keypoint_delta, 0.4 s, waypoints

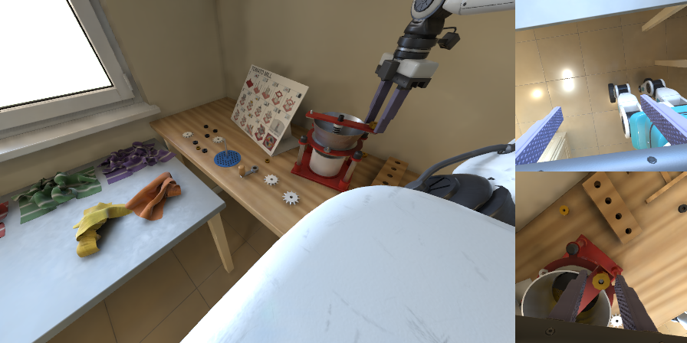R 344 243 465, 0 100 0, 2 0 -100, 46. L -323 159 -146, 0 100 0, 70 0 72, 128. Base. Head -46 43. Camera 468, 0 68 73, 100 0 0

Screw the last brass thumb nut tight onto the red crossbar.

R505466509497499500518499502 B500500500 E500500
